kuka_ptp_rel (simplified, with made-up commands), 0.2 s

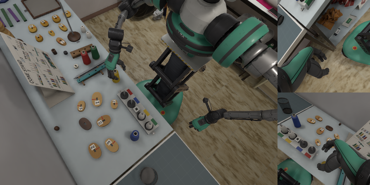R joints 16 44 -26 128 46 -83 43, 374 -122 942, -28 24 -93, 95 18 -24, 51, tips 15 14 125, 24 80 125, 7 80 125, -10 40 66, -22 39 60. L joints -35 93 -41 119 164 23 -87, 118 364 716, -33 7 -94, -91 24 33, 30, tips 15 -24 124, 24 -69 125, 7 -69 126, -10 -40 66, -22 -39 59. Torso joints 330. Base. Camera 617 266 1698, -31 -28 -91, -78 62 7

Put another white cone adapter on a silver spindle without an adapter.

R: PTP_REL {A1 -5.72, A2 6.46, A3 8.51, A4 -0.64, A5 7.47, A6 2.56, A7 -2.83}
R: GRIP(51.4)
L: GRIP(30.8)
